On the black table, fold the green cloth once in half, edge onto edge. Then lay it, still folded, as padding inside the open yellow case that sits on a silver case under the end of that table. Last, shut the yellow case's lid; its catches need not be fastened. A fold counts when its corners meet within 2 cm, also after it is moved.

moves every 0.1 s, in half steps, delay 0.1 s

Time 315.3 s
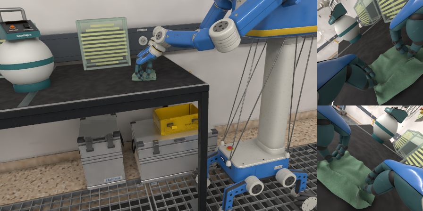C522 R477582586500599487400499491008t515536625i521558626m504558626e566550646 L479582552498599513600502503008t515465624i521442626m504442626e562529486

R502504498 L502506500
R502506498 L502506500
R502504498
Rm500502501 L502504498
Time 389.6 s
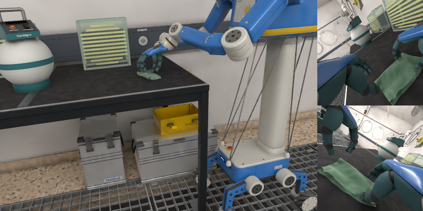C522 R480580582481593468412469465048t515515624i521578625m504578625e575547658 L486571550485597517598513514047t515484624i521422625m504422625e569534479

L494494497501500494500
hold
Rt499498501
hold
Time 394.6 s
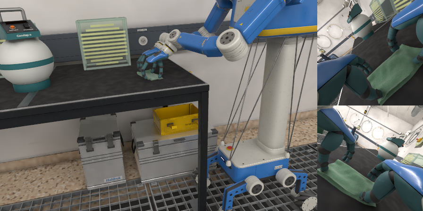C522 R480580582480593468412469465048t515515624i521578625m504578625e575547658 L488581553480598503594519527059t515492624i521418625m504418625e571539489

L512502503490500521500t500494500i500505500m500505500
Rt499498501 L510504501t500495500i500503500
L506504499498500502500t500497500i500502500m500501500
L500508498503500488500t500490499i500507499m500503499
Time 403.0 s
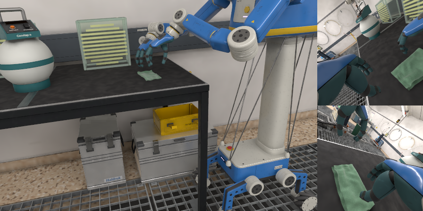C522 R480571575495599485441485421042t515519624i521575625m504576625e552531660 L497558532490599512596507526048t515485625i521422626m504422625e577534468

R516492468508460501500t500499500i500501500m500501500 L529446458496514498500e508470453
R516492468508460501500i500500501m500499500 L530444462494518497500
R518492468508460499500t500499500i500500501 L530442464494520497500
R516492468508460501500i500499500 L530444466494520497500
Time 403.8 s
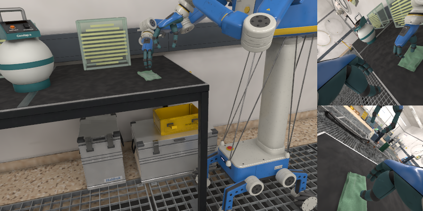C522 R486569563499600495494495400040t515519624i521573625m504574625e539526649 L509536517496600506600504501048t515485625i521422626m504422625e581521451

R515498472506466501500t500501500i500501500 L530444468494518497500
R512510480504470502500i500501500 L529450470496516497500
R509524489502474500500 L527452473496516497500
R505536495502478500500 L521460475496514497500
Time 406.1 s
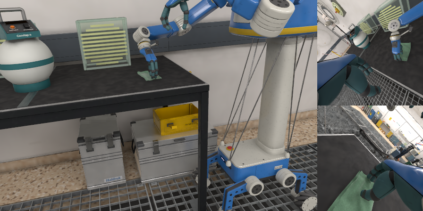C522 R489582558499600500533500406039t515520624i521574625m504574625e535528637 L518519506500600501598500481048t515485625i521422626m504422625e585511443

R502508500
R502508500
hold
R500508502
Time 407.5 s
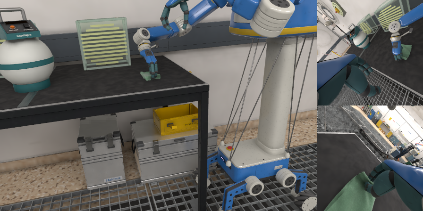C522 R488584557499600500533500406003t517543619i521558622m504562622e535528636 L518519506500600501598500481048t515485625i521422626m504422625e585511443

R502504502t499497502i500500501
R502506502t499495503
Rt499495502i500501501
Ri500502502m500501502
Rt499494502i500505502m500502502
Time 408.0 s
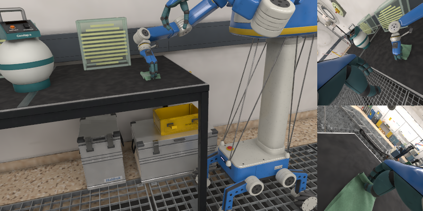C522 R489583557499600499533500406005t516538622i521557623m504561623e535528636 L518519506500600501598500481048t515485625i521422626m504422625e585511443

Rt499495502m500503502
Rt500501501i500503501m500502501
Rt501509498i500497499m500499500
R502506504t502517494i500491497m500496499
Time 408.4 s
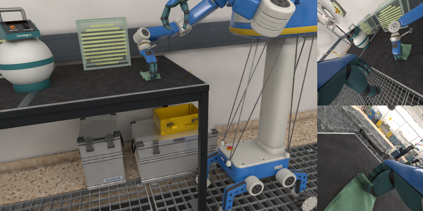C522 R488583557499600499533500406006t516539623i521559624m504561624e535528636 L518519506500600501598500481048t515485625i521422626m504422625e585511443

Rt502519492i500488496m500494498
Rt502517493
R502506502i499489496m500497499
Rt502517492i499488496m500497499
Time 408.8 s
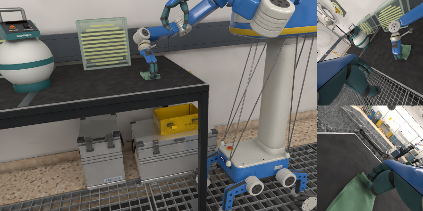C522 R488583557499600500533500406000t516542622i521557624m504557623e535528636 L518519506500600501598500481048t515485625i521422626m504422625e585511443

Rt502518492m500496499
hold
Ri499487495
Rt502519492
Ri500486495
R500494502m500497499
R501486506t502519491i500486495m500496499
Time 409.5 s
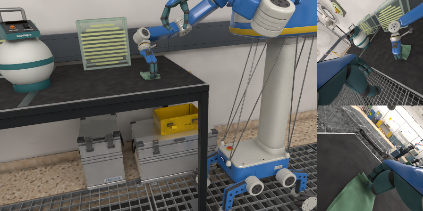C522 R489583557499600500533500406000t517543622i522557624m504555623e535528636 L518519506500600501598500481048t515485625i521422626m504422625e585511443

R499474508t501520491i498485494
R497458512i498485494
R496442519500502500500m501497499
R495430523500504500500m501496499
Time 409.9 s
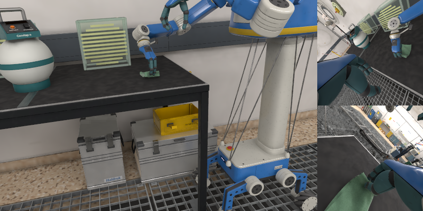C522 R488576560499600500533500406000t516543623i521557624m504554623e534525639 L518519506500600501598500481048t515485625i521422626m504422625e585511443

R492422531500512500500
R489414540500520498500
R486408548500526498500i499484494m500496498
R486408552500530500500t502521491
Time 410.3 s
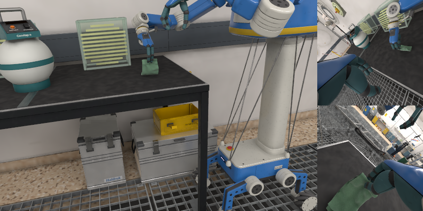C522 R485559567500600500521500402000t516542623i521557625m504554623e534519648 L518519506500600501598500481048t515485625i521422626m504422625e585511443

R499418557504532500500
R521438560508534499500
R539458560510532499500i500483493m500495498
R547476555512526499500t503522490
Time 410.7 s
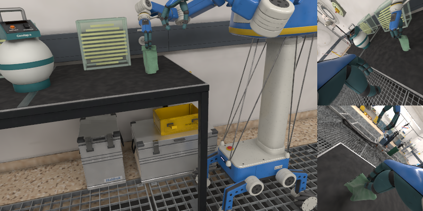C522 R488546579501600504498504400000t516543623i521557625m504554623e539513661 L518519506500600501598500481048t515485625i521422626m504422625e585511443

R541484543510520499500e530474549
R532490530508514499500
R520494518504508500500
R509498507502504500500
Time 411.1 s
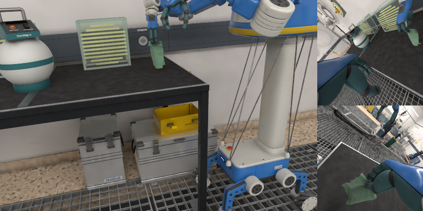C522 R494544587502599510486510401000t517543623i523557625m504553623e544508669 L518519506500600500598500481048t515485625i521422626m504422625e585511443

hold
hold
hold
R504496500
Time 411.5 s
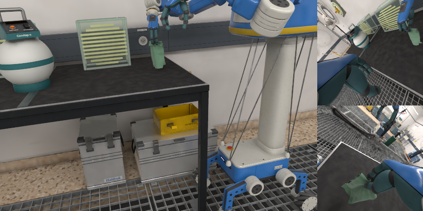C522 R494544587502599510486510402000t517543623i523557625m504553623e545508669 L518519506500600500598500481048t515485625i521422626m504422625e585511443

hold
hold
L502498500
hold
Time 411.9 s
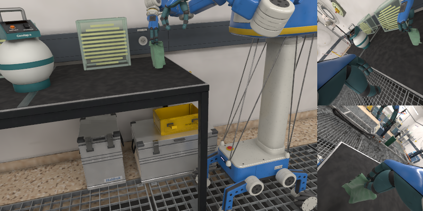C522 R495544587502599510486510402000t517543623i523557625m504553623e545508669 L518519506500600500598500481048t515485625i521422626m504422625e585511443

hold
hold
hold
hold
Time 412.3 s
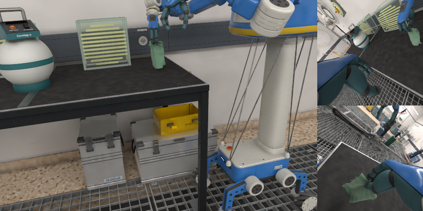C522 R495544587502599510486510402000t516543623i523557625m504553623e545508669 L518519506500600500598500481048t515485625i521422626m504422625e585511443

hold
R506498515498506500500
R512500535494512503500
R521502560490520503500
R528502581488526503500
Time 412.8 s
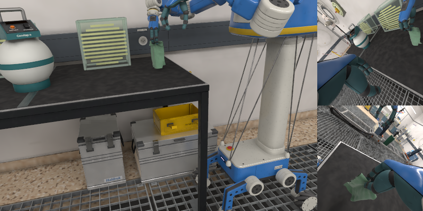C522 R496544591501600508480508402000t516543623i523557625m504553623e552507676 L517520506500600501598500481048t515485625i521422626m504422625e585511443

R534504597487532506500
R536504602485534506500
R540504602486534502500
R544504601490536497500e622490542
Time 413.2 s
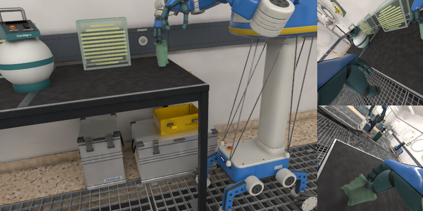C522 R502545611498600497459497409000t516543623i523557625m504553623e575498691 L518519507500600501598500481048t515485625i521422626m504422625e585511443

R550504603495536495500e622514528
R555504604499538490500
R556504602501538488500
R558504602500538486500
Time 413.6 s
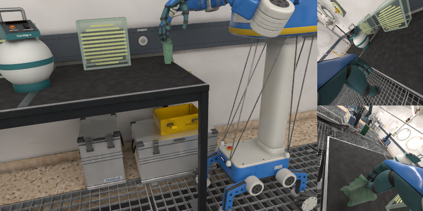C522 R512546631501600493437495423000t516543623i523557625m504553623e599500695 L518519506500600501598500481048t515485625i521422626m504422625e585511443

R566508597502536486500
R573514590504536485500
R582520579508534485500t502522490
R589524568512532484500e595520473
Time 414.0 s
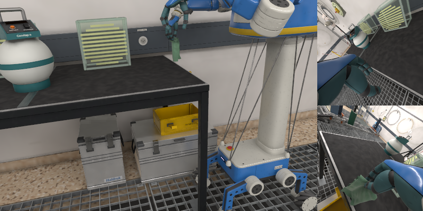C522 R525548651508599493419503442000t516543623i523557625m504553623e621501693 L518519506500600500598500481048t515485625i521422626m504422625e585511443

R594526563514530482500e592548459
R594530559514528482500e586570445
R589546552512524484500e575576435
R579564539512520486500e565554440
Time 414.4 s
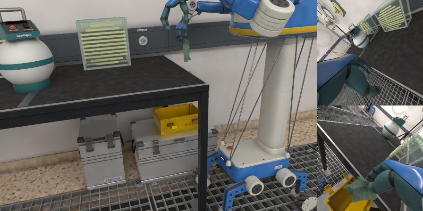C522 R544555664519598499410517461000t516543623i523557625m504553623e639513682 L518519506500600500598500481048t515485625i521422626m504422625e585511443

R570584528511512489500e555546441
R560592517509506491500e543548440
R556598511509504491500e538540445
R554596510509504491500e535524454
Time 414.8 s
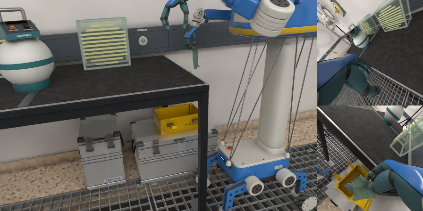C522 R558572670526597504408526470000t516543623i523557625m504553623e649523670 L518519506500600500598500481048t515485625i521422626m504422625e585511443

R552590510507504493500e530514462
R545580507505504495500
R535560506505502495500
R525538505
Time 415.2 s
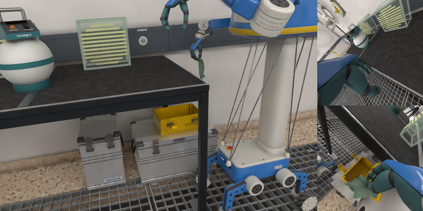C522 R568591672531595507409532474000t516543623i523557625m504553623e654525663 L518519506500600500598500481048t515485625i521422626m504422625e585512443

R514520502
hold
hold
hold
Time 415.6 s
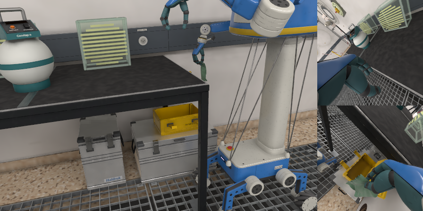C522 R570595673532594509409533474000t516543623i523557625m504553623e655525662 L518519506500600500598500481048t515485625i521422626m504422625e585511443

hold
hold
hold
hold
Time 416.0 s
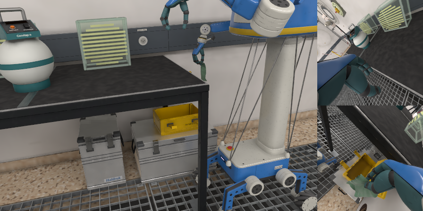C522 R570595673532595508409533474000t516543623i523557625m504553623e655525662 L518519506500600500598500481048t515485625i521422626m504422625e585511443

R500502500 L502502500
R502514500e500518498 L502512500e500514500
R502526500e500532498 L502526500e498528500
R502536500e500542500 L502538500e498540500
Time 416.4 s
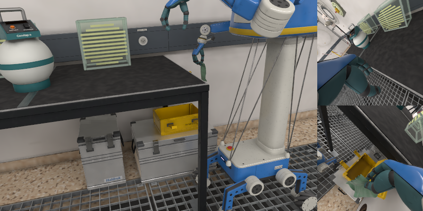C522 R570597673532595508409533474000t516543623i523557625m504553623e655529662 L518522506500600500598500481048t515485625i521422626m504422625e585514443

R502544500e500544500 L502546500e502546500
R502552500e498548498 L502552500e504550500
R502552500e498548498 L504550500e504550500
R502544500e500544500 L504544500e502546500
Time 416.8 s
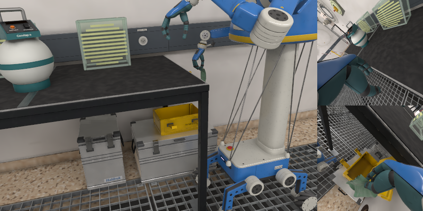C522 R570607673531595508409533474000t516543623i523557625m504553623e655538662 L518532506500600501598500481048t515485625i521422626m504422625e586524443

R502542500e500544500 L502540498e500544500
R502540500e500544500 L502540498e500544500
R502542500e500544500 L502542500e500544500
R502540500e500544500 L502540500e498542500
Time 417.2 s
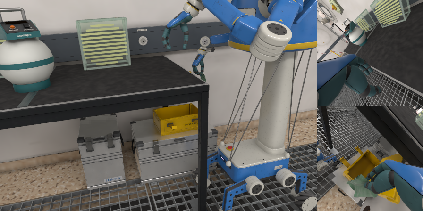C522 R570616673531595509409533474000t516543623i523557625m504553623e655548662 L518541506500600500598500481048t515485625i521422626m504422625e586534443

R502540500e500544500 L502538500e498542500
R502542500e500544500 L502542500e500544500
R502542500e500544500 L502544500e500546500
R502542500e500544500 L502544500e500546500
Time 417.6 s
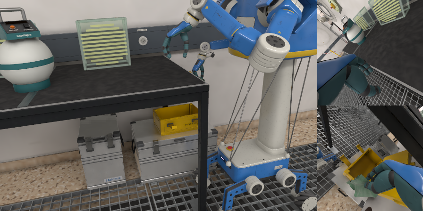C522 R570626673532595508409533474000t516543623i523557625m504553623e655557662 L518550506500600500598500481048t515485625i521422626m504422625e586543443

R502540500e500544500 L502540500e500544500
R502540500e500544500 L504540500e500544500
R500540500e500544500 L504538500e500542500
R500536500e500542502 L502536500e498540500
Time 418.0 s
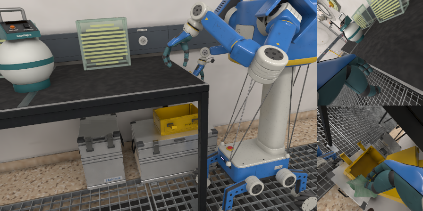C522 R570635673532595508409533474000t516543623i523557625m504553623e655566662 L518559506500600500598500481048t515485625i521422626m504422625e586552443

R502528500e502538504 L502526500e494536501
R502514500 L502516498e494524503
Le498508500
hold
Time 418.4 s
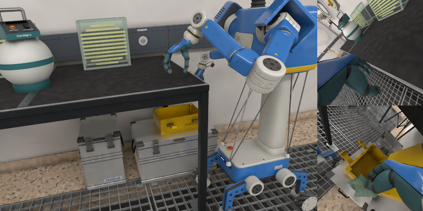C522 R570640673532595509409533474000t516543623i523557625m504553623e655571662 L518565506500600500598500481048t515485625i521422626m504422625e585557443

hold
hold
R500516498500502500500
R498536498
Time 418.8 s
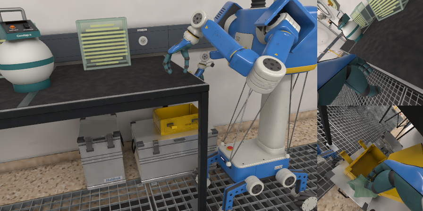C522 R570640673532595509409533474000t516543623i523557625m504553623e655571662 L518565506500600500598500481048t515485625i521422626m504422625e585557443

R494558501502502500500
R490574501
R478578499500502502500
R465570494
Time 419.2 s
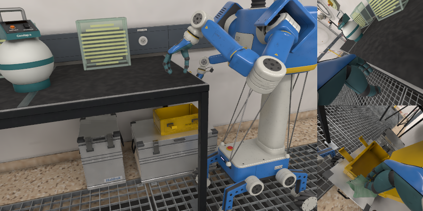C522 R568653673532594509409533476000t516543623i523557625m504553623e650578660 L518565506500600500598500481048t515485625i521422626m504422625e585557443

R452556490500500504500
R446546486501500506500
R442538485499500506500
R440534485499500506500
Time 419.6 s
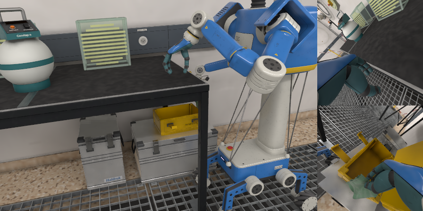C522 R558665671529595508408530476000t516543623i523557625m504553623e640586659 L518565506500600500598500481048t515485625i521422626m504422625e585557443

R442534483499500506500e450536486
R446536484499500506500
R452540486499500506500
R454540487
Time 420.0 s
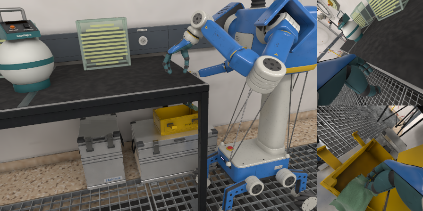C522 R546673668526596507407527475000t516543623i523557625m504553623e630593657 L518565506500600500598500481048t515485625i521422626m504422625e585557443

R454542487498500504500
R456538489499500506500
R460538487499500506500
R460538489501500506500
